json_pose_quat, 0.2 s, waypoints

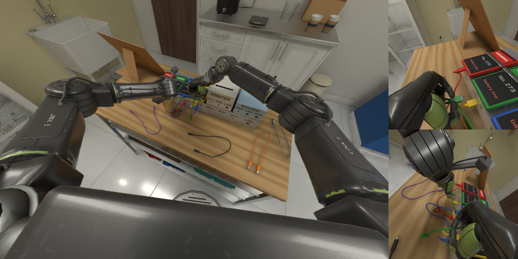R 571 66 141, -16 10 -98, 50 87 1, 0, tips 18 38 106, 19 51 108, 7 46 62, -10 44 55, -22 42 50. L 619 236 82, 43 -12 -90, -23 -97 3, 2, tips 17 -34 107, 18 -57 109, 7 -45 62, -10 -43 56, -22 -42 51. Base. Head 7 57. Camera 95 10 602, 54 7 -84, 12 -99 0
{"right": {"position": [0.571, 0.066, 0.141], "rotation": [0.089, -0.257, -0.962, -0.027], "gripper": 0.000, "thumb": [0.018, 0.038, 0.106], "index": [0.019, 0.051, 0.108], "middle": [0.007, 0.046, 0.062], "ring": [-0.010, 0.044, 0.055], "little": [-0.022, 0.042, 0.050]}, "left": {"position": [0.619, 0.236, 0.082], "rotation": [0.039, 0.968, -0.109, 0.225], "gripper": 0.002, "thumb": [0.017, -0.034, 0.107], "index": [0.018, -0.057, 0.109], "middle": [0.007, -0.045, 0.062], "ring": [-0.010, -0.043, 0.056], "little": [-0.022, -0.042, 0.051]}, "base": [0.000, 0.000, 0.000], "head": [0.122, 0.991]}

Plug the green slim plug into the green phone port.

{"right": {"position": [0.571, 0.066, 0.140], "thumb": [0.019, 0.048, 0.101], "index": [0.022, 0.041, 0.102], "little": [-0.022, 0.042, 0.051]}, "left": {"position": [0.632, 0.232, 0.082], "gripper": 0.000, "thumb": [0.020, -0.056, 0.093], "index": [0.024, -0.036, 0.092], "middle": [0.007, -0.045, 0.063], "little": [-0.021, -0.042, 0.051]}}
